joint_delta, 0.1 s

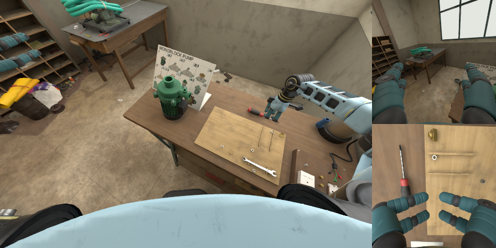R joints 70 67 -86 71 -92 74 36, 487 -483 125, -1 1 -100, -85 53 1, 16, tips 19 -16 109, 19 16 109, -19 16 109, -19 -16 109. L joints -7 47 47 137 -128 60 -83, 477 424 528, 100 4 -7, 3 -99 -14, 112, tips 19 66 131, 19 -66 131, -19 -66 131, -19 66 131. Torso joints 769. Base. Camera 122 -6 675, 53 -4 -84, -8 -100 0

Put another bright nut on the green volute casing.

R442513493436526433540500t500501500i500500500m500500500r500500500 L500500499500499500501500i500500500m500500500 B500500500
